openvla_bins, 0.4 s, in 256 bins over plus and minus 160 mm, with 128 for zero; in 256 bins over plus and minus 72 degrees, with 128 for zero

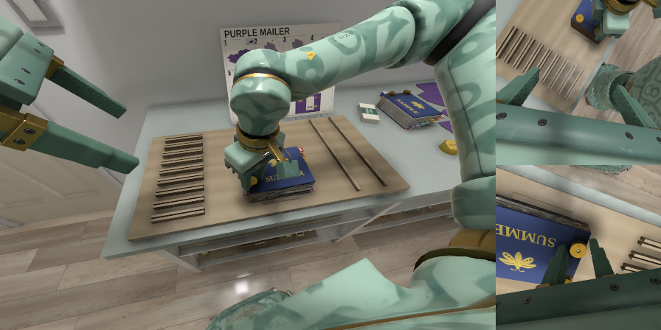R 11 34 380, -3 64 77, -74 51 -45, 32. L -165 -43 210, 40 37 84, 51 67 -54, 110. Base. Head -21 51. Camera 403, 0 -63 -78

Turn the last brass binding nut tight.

128 128 128 128 127 126 75 128 128 128 128 128 128 255 128 128 128 128 128
